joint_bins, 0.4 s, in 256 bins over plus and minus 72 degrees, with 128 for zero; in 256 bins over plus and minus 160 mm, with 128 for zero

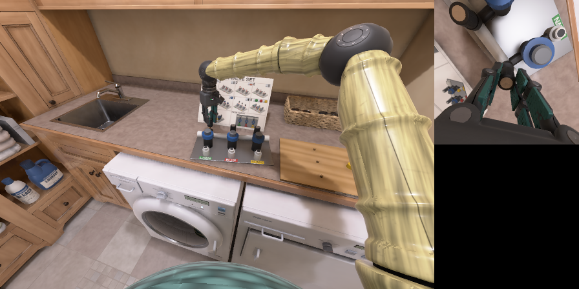R joints 119 5 55 73 -51 -73 -165, 840 112 129, -1 1 -100, -60 80 1, 27. Torso joints 660. Base. Camera 135 8 558, 76 7 -65, 10 -100 0

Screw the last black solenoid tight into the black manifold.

127 128 128 128 128 129 128 0 128 128 128 128
